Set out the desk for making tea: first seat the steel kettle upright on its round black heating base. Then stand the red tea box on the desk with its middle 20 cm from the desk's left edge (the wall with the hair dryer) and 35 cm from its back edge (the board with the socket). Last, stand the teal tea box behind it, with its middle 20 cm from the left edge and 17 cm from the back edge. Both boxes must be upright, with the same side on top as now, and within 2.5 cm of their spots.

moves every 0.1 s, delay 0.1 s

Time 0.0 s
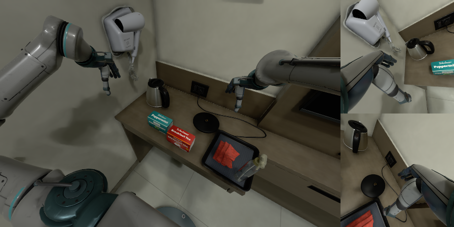C548 R566592350500600499503501600093t515490622i521603619m504605623r487605619l472601598e561516245 L444578359500600499497499400093t515510622i521397619m504395623r487394619l472398598e388566276

hold
Lt505497501i501497499m500499500
Lt531477502i504485493m500489497r499496498
Lt553445490i508472482m501475491r497486493l495495497
Lt549418470i510467474m501465483r494475485l490491494
Lt526428466i508478480m501465476r492469476l486483484
Lt503453473i505490489m501480484r493478480l486485484
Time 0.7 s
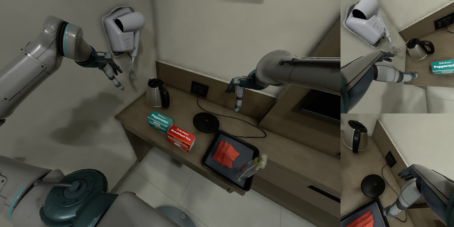C548 R566592350500600499503501600093t515490622i521603619m504605623r487605619l472601598e561516245 L444577359500600499497499400067t574447607i530365599m505365611r483376609l465392594e388566276

Lt495479487i502495494m501488487l489491488
Lt494491496i501497496r498494492l494496494
Lt497495498
Rt507504501i500503499m500501500
Rt534523501i501509496m500510498r500504498 Lm500499499
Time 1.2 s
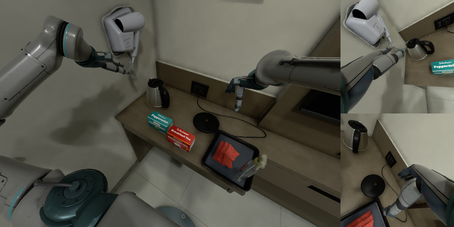C548 R566592350500600499503501600093t515490622i521603619m504605623r487605619l472601598e561516245 L444578359500600499497499400046t569413588i534358589m506348594r477357590l452380579e388566276

Rt556553489i503523487m500522492r498514493l497504497
Rt552579469i505530479m500531485r497523486l494509493 Lt500500499
Rt516587455i504526478m501530481r496529478l491515487
Rt489566461i503515485m501520485r497520483l491515485
Rt478537478m500511490
